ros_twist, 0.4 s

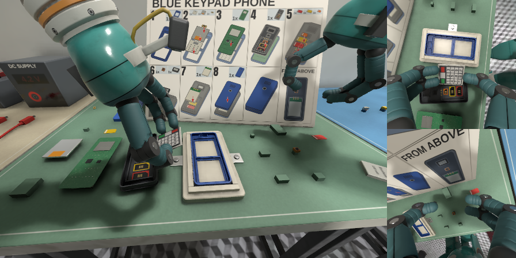R 356 -344 89, 16 12 -98, -64 -75 -20, 46, tips 0 -32 130, 12 31 131, -12 31 131. L 355 -56 55, -7 -38 -92, -97 24 -3, 39, tips 0 28 129, 12 -28 130, -12 -28 130. Base. Head -21 34. Camera 190 -32 189, 77 -29 -56, -36 -93 0

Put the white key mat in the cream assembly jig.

right_twist: {linear: {x: 0.019, y: 0.147, z: 0.036}, angular: {x: 0.83, y: 0.42, z: -1.23}}
right_gripper: {position: 0.047}
right_thumb: {thumb_x: 0.000, thumb_y: 0.000, thumb_z: 0.000}
right_index: {index_x: 0.000, index_y: 0.000, index_z: 0.000}
right_middle: {middle_x: 0.000, middle_y: 0.000, middle_z: 0.000}
left_twist: {linear: {x: 0.016, y: 0.022, z: 0.039}, angular: {x: -0.52, y: 0.13, z: 0.31}}
left_gripper: {position: 0.024}
left_thumb: {thumb_x: 0.000, thumb_y: 0.000, thumb_z: 0.000}
left_index: {index_x: 0.000, index_y: 0.000, index_z: 0.000}
left_middle: {middle_x: 0.000, middle_y: 0.000, middle_z: 0.000}
cmd_vel: {linear: {x: 0.000, y: 0.000}, angular: {z: 0.000}}
head: {pan: 0.00, tilt: 0.00}
